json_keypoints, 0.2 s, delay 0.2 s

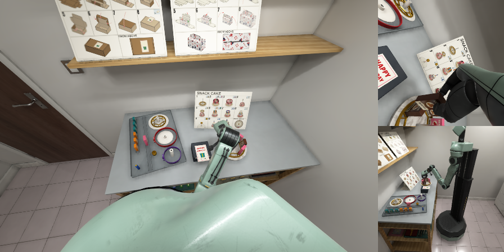R 262 -505 983, -17 -40 -90, 89 -46 3, 4, tips 19 40 148, 22 72 150, 9 54 76, -14 52 67. Base. Head -43 52. Camera 85 -52 1641, 45 -42 -79, -68 -73 0
{"arm": {"points": [282.6, -457.6, 1091.6, 251.5, -499.8, 983.0, 272.8, -510.8, 983.8], "thumb": [19.5, 40.1, 148.3], "index": [21.7, 72.2, 149.9], "middle": [8.5, 54.2, 76.0], "ring": [-13.7, 52.2, 67.5]}, "base": [0.0, 0.0, 0.000], "head": [-0.749, 0.906]}

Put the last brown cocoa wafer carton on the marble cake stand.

{"arm": {"points": [209.6, -496.8, 1089.5, 169.7, -531.8, 981.4, 184.6, -545.1, 982.1], "thumb": [20.5, 50.1, 145.5], "index": [23.0, 62.8, 147.0], "middle": [8.5, 53.8, 76.2], "ring": [-13.6, 52.3, 67.5]}}
